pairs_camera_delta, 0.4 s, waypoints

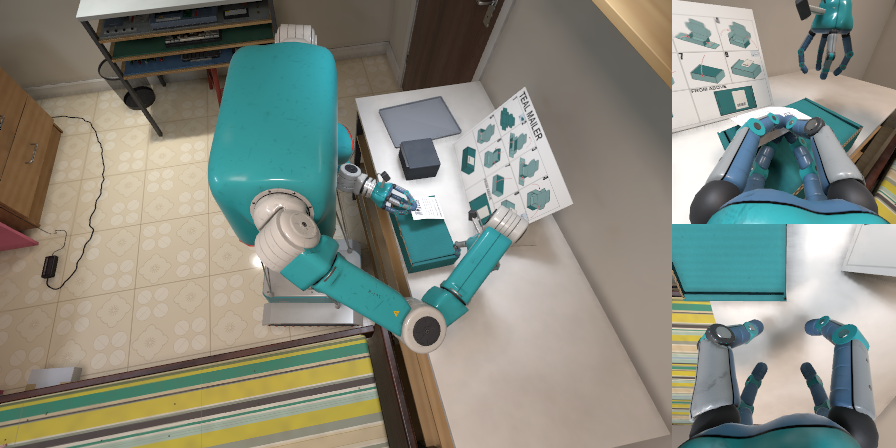R 370 101 932, 1 45 89, 84 48 -25, 62, tips 0 -38 123, 38 0 123, 0 38 123, -38 0 123. L 228 -50 1025, 89 43 -14, -26 24 -93, 0, tips 0 6 123, 7 0 124, 0 -7 123, -7 0 123. Base. Camera 1014, -1 -46 -89

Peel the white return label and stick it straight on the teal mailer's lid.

R: position x=+0 y=+0 z=+0 grip=+1 thumb thumb_x=+0 thumb_y=+0 thumb_z=+0 index index_x=+1 index_y=+0 index_z=+0 middle middle_x=+0 middle_y=+0 middle_z=+0 ring ring_x=+0 ring_y=+0 ring_z=+0 | L: position x=+3 y=+44 z=-22 rotation rx=-0.6 ry=-0.1 rz=-0.4 thumb thumb_x=+0 thumb_y=-11 thumb_z=-6 index index_x=-15 index_y=+1 index_z=-9 middle middle_x=+1 middle_y=+13 middle_z=-7 ring ring_x=+13 ring_y=+1 ring_z=-7 | base forward=+0 left=+0 turn_left=+0.0
